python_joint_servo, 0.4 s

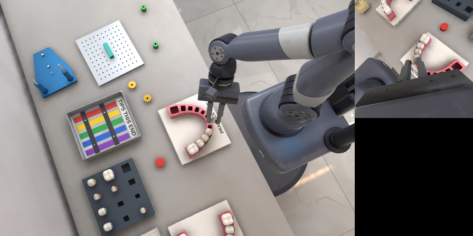R joints 44 7 124 40 66 54, 308 -58 972, 31 52 -79, 86 -52 0, 18. Torso joints 470. Base. Camera 512 128 1868, -11 -25 -96, -91 41 0
arm.servo_j([0.775, 0.118, 2.158, 0.704, 1.153, 0.949])
arm.gripper.move(0.018)
torso.move(0.470)
base.move(0.000, 0.000, 0.000)

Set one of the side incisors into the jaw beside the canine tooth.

arm.servo_j([0.774, 0.138, 2.167, 0.713, 1.131, 0.929])
arm.gripper.move(0.000)
